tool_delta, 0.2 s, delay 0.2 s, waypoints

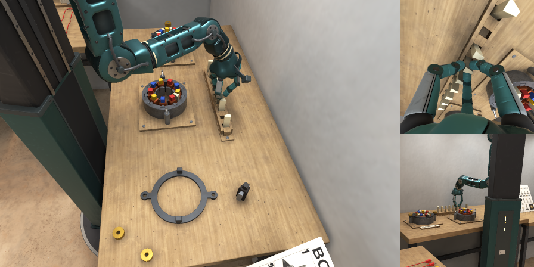R 101 592 650, 0 100 0, -99 0 -15, 12, tips 0 -15 152, 12 7 153, -12 7 152. Base. Camera 665, 4 78 62, 100 -5 0

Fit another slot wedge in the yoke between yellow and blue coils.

R500500500500500500490t500506497i491495495m509495495 B501500500
